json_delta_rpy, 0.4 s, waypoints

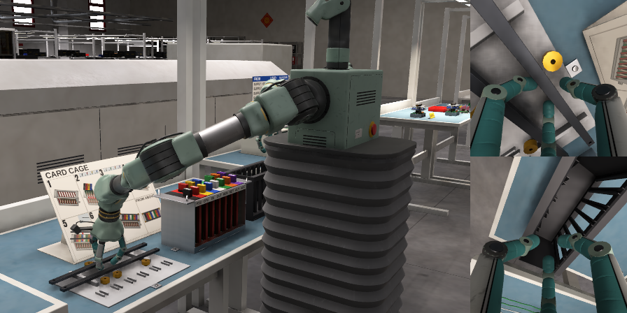R 466 -390 250, 1 1 -100, 100 -1 1, 30, tips 0 -23 147, 20 12 146, -20 11 147. L 547 420 19, 24 -6 -97, 97 -3 24, 36, tips 0 26 147, 22 -13 146, -23 -13 147. Base. Camera -562 1376 627, 55 -81 -20, -83 -56 2

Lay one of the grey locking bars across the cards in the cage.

{"right": {"position": {"x": 0.0, "y": 0.1, "z": 0.1}, "index": {"index_x": -0.7, "index_y": -0.1, "index_z": 0.2}, "middle": {"middle_x": -0.3, "middle_y": 0.1, "middle_z": 0.1}}, "left": {"position": {"x": -1.6, "y": 0.3, "z": 0.6}, "rotation": {"roll": 0.3, "pitch": 0.8, "yaw": 0.0}, "grip": 0.29, "thumb": {"thumb_x": 0.0, "thumb_y": 0.6, "thumb_z": 0.3}, "index": {"index_x": 6.1, "index_y": -4.3, "index_z": 2.4}, "middle": {"middle_x": 0.6, "middle_y": 0.1, "middle_z": -0.1}}, "base": {"forward": -0.2, "left": -0.2, "turn_left": 0.0}}
